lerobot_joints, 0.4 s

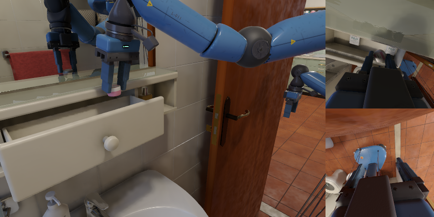R joints 0 -12 127 0 -115 0, 346 -216 1011, 0 0 -100, 0 -100 0, 94. L joints 51 69 50 7 -108 -44, 532 739 1307, 21 9 -97, 9 -99 -7, 36. Torso joints 830. Camera 68 1012 1450, 67 -65 -37, -69 -72 0
{"right_j1.pos": 0.0, "right_j2.pos": -11.8, "right_j3.pos": 127.1, "right_j4.pos": -0.1, "right_j5.pos": -115.1, "right_j6.pos": 0.0, "right_grip.pos": 100, "left_j1.pos": 51.2, "left_j2.pos": 69.4, "left_j3.pos": 50.0, "left_j4.pos": 6.6, "left_j5.pos": -107.8, "left_j6.pos": -43.7, "left_grip.pos": 39, "t1.pos": 830.2}

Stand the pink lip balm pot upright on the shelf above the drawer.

{"right_j1.pos": 0.0, "right_j2.pos": -11.8, "right_j3.pos": 127.1, "right_j4.pos": 0.0, "right_j5.pos": -115.1, "right_j6.pos": 0.0, "right_grip.pos": 100, "left_j1.pos": 47.5, "left_j2.pos": 74.1, "left_j3.pos": 46.8, "left_j4.pos": 6.9, "left_j5.pos": -110.3, "left_j6.pos": -39.4, "left_grip.pos": 29, "t1.pos": 830.2}
